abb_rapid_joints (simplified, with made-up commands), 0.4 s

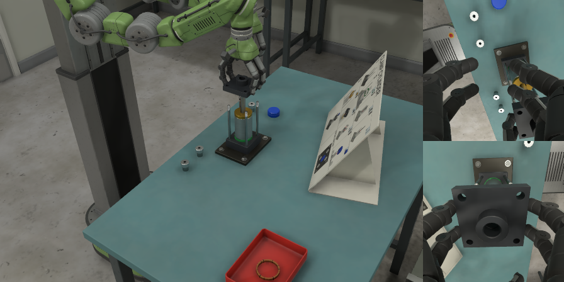R joints -22 24 48 46 105 164 -53, 572 -4 245, 0 -1 -100, -100 0 0, 78, tips 19 -48 147, 18 45 147, -18 45 147, -18 -48 146. L joints -11 -7 90 35 110 159 -73, 516 115 264, 1 0 -100, 97 -26 1, 37, tips 18 26 147, 18 -26 147, -18 -27 147, -18 27 146. Torso joints 833. Base. Camera 1224 -984 935, -49 62 -61, 81 59 -5
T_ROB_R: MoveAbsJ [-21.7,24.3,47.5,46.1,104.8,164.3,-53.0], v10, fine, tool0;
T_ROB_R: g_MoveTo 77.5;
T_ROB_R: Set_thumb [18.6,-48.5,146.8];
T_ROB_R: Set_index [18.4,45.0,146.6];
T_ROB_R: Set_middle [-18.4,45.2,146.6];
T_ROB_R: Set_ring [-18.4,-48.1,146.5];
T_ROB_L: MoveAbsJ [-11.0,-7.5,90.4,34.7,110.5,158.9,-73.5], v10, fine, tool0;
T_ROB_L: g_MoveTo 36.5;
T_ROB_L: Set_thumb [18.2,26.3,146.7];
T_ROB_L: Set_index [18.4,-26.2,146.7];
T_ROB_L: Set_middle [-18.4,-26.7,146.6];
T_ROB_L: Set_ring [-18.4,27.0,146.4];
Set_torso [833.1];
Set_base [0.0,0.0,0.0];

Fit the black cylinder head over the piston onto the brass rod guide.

T_ROB_R: MoveAbsJ [-22.6,24.9,45.4,47.7,105.6,163.7,-51.5], v30, fine, tool0;
T_ROB_R: g_MoveTo 62.8;
T_ROB_R: Set_thumb [18.5,-23.2,143.8];
T_ROB_R: Set_index [18.4,4.5,136.7];
T_ROB_R: Set_middle [-18.4,3.7,136.5];
T_ROB_R: Set_ring [-18.4,-3.9,136.4];
T_ROB_L: MoveAbsJ [-7.9,-14.8,80.3,48.7,116.3,151.7,-28.3], v200, fine, tool0;
T_ROB_L: Set_index [18.4,-26.1,147.1];
T_ROB_L: Set_middle [-18.4,-26.4,146.5];
T_ROB_L: Set_ring [-18.4,27.2,146.8];
Set_torso [830.5];
Set_base [-0.1,0.0,0.0];
